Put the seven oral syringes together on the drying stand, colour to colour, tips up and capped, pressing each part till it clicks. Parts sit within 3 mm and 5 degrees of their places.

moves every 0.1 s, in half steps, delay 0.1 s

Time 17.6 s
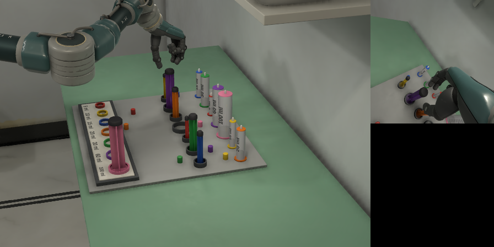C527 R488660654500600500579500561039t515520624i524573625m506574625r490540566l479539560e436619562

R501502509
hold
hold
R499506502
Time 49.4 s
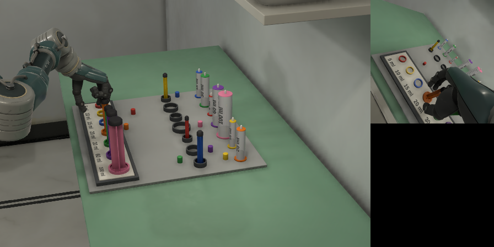C527 R437676619501600500579499561038t515521624i524573626m506573625r490540565l478540558e410629522

R497530497l501499501
R493538495
R495538496
R495538496
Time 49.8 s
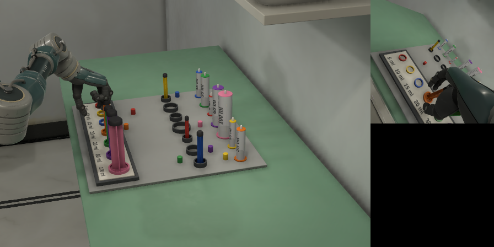C527 R437678619505600500579496561038t515521624i524573626m506573625r490540566l478539559e408631521

hold
Rr501500500
R495532496
R495516496
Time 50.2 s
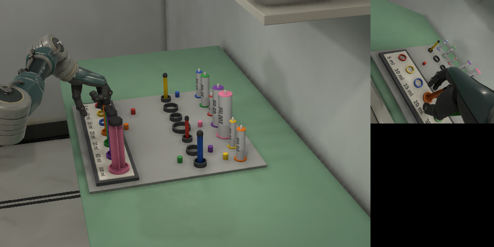C527 R437678619507600500579495562038t515521624i524573626m506573625r490540566l479539559e408632521

R498492495
R500452496e506464496
R503414499t500503500i500496500m500498501e512444497
R507398505t500505500i500495500m500496501r499500500e516440503
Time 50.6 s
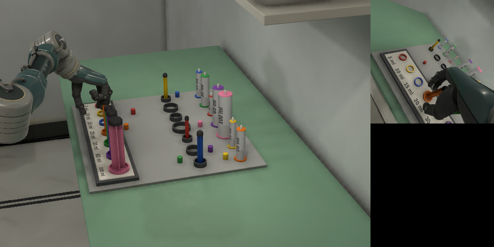C527 R437675618502600499579499561038t515521624i524573626m506573625r491540566l479539559e409629521

R517410507t500502500i500498500m500499500e515446505
R539444506t500506499i500496499m500497499r500500499l500500499e511468505
R560478498t500501500i500499500r500501500l501500500
R579504479m500498500r500500501l500500501
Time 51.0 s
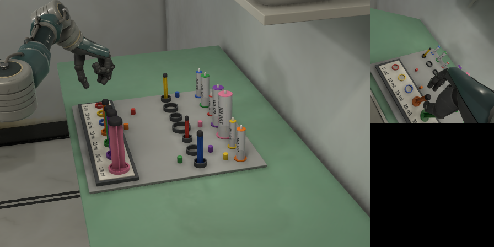C527 R441657619501600500579499561030t515525624i524569626m506570625r490540566l479539559e412619522

R589514460i500501500r500500501l500500501
R594518445
R592518437
R591518437
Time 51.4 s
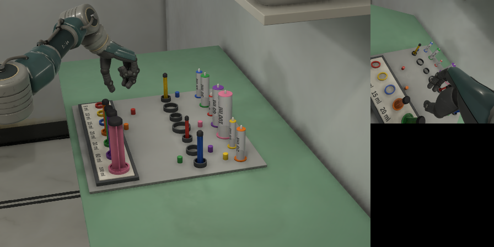C527 R459659611500600500579500561028t515525624i524568625m506568625r490540567l479539560e410620520

R591518437
R591516437e498502499
R591516437e505500504
R591514437e509502508
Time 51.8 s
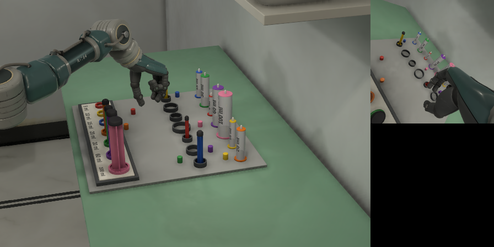C527 R478663598500600500579500561028t515525624i524568625m506568625r490540567l479539560e408621518

R589516436e519506517
R585516439
R579514443
R562510457
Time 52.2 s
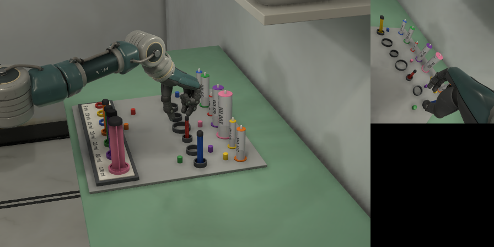C527 R496666584500600500579500561028t515525624i524568625m506568625r490540567l479539560e411621521

R541506472
R519504486
hold
hold
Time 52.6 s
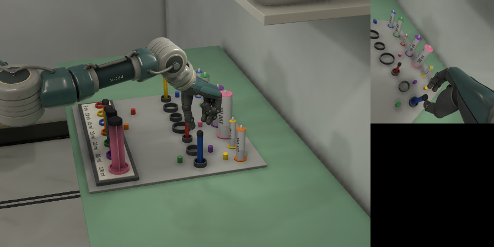C527 R506668577500600500579500561028t515525624i524568625m506568625r490540567l479539560e415623525

R497498503
hold
R497506503
R497512501
R497522501
